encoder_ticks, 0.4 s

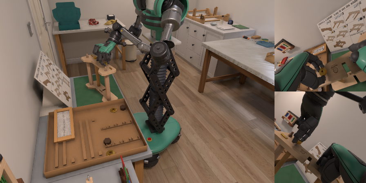R joints 6 25 -45 115 -14 -30 37, 438 43 240, 54 35 -77, 64 42 64, 0, tips 21 44 80, 17 47 124, 6 44 74, -10 41 66, -22 39 59. L joints 35 43 -56 127 14 -104 83, 406 150 257, 3 3 -100, -90 -44 -4, 18, tips 14 -27 124, 24 -63 125, 6 -58 125, -10 -43 56, -22 -42 51. Torso joints 435. Base. Camera 565 1252 750, -27 -80 -54, -95 32 0
2119,2337,1534,3361,1885,1712,2472,0,21,44,80,17,47,124,6,44,74,-10,41,66,-22,39,59,2447,2533,1415,3494,2208,863,2988,18,14,-27,124,24,-63,125,6,-58,125,-10,-43,56,-22,-42,51,435,0,0,2048

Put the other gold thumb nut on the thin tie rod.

2119,2333,1530,3342,1885,1713,2471,0,21,44,81,20,33,118,6,43,75,-10,41,66,-22,38,60,2449,2529,1416,3500,2210,853,2988,3,16,-36,122,23,-58,124,6,-55,124,-10,-43,55,-22,-42,51,435,0,0,2048
